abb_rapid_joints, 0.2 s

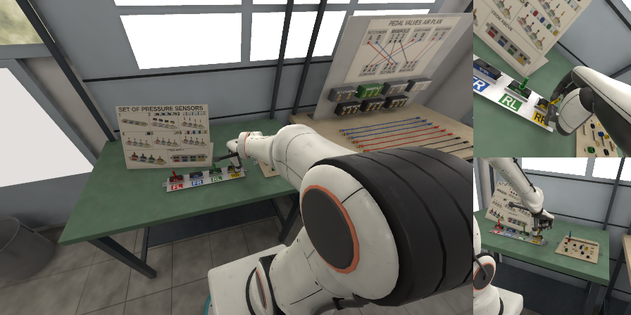R joints 6 -8 135 5 14 -14, 550 -22 900, 7 0 -100, 100 -6 7, 1, tips 24 50 153, 26 80 155, 10 64 89, -14 61 80, -31 60 72. Torso joints 422. Base. Camera 19 132 1492, 68 -21 -70, -30 -95 0
MoveAbsJ [6.0,-8.3,135.4,5.4,13.6,-14.0], vmax, fine, tool0;
g_MoveTo 0.8;
Set_thumb [24.1,50.1,152.9];
Set_index [26.3,80.1,154.9];
Set_middle [9.5,64.2,88.8];
Set_ring [-14.5,60.8,79.6];
Set_little [-31.5,59.8,72.3];
Set_torso [421.5];
Set_base [0.0,0.0,0.0];

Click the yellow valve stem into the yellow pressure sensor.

MoveAbsJ [5.9,-8.3,135.3,5.2,13.7,-13.8], vmax, fine, tool0;
g_MoveTo 8.6;
Set_thumb [24.1,44.6,154.0];
Set_index [25.3,87.0,155.5];
Set_middle [9.5,63.2,94.3];
Set_ring [-14.5,59.3,83.6];
Set_little [-31.5,59.3,75.3];
Set_base [0.0,0.1,0.0];
